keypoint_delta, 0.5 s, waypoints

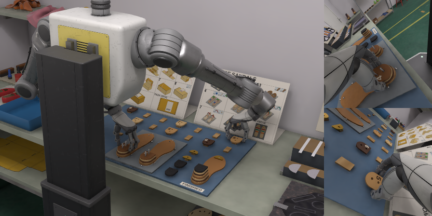R 373 962 1828, 0 100 0, -84 0 53, 52, tips 13 16 134, 26 83 135, 7 84 135, -11 44 71. L -137 936 1685, 0 100 -2, -86 1 52, 51, tips 13 -16 134, 26 -83 135, 7 -83 136, -11 -47 60. Base. Camera 989, 1 41 91, 100 -3 0

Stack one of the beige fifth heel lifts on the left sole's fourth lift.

R500500500484499509516499489t501509499i499494500m500493499r500500499 L540476542484500509515500490t499508500i500490500m500489500r500504510 B500500500
